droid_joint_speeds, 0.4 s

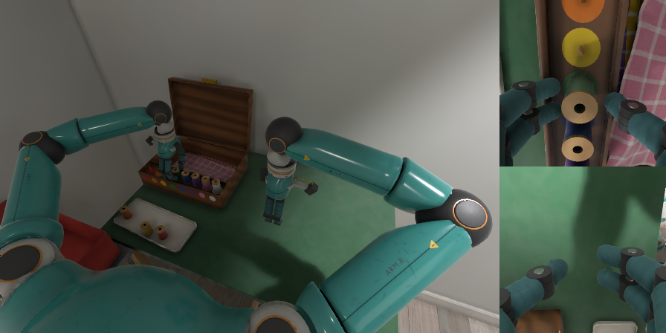R joints 132 80 -70 125 -63 97 85, 394 -180 962, 0 0 -100, -99 14 0, 24, tips 0 -21 146, 12 20 146, -12 20 147. L joints 120 69 -76 95 -80 92 45, 556 205 873, 0 1 -100, 99 -15 0, 37, tips 0 27 145, 12 -27 146, -12 -26 147. Torso joints 333. Base. Camera 1 -219 1479, 71 20 -68, 24 -97 -3

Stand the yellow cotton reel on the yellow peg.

[0.00, 0.00, 0.00, 0.00, 0.00, 0.00, 0.00, 0.81, 0.000, 0.000, 0.000, 0.000, 0.000, 0.000, 0.000, 0.000, 0.000, 0.02, 0.00, 0.01, -0.01, 0.01, 0.03, 0.00, 0.69, 0.000, 0.000, 0.000, 0.000, 0.000, 0.000, 0.000, 0.000, 0.000, 0.000, 0.000, 0.000, 0.000]
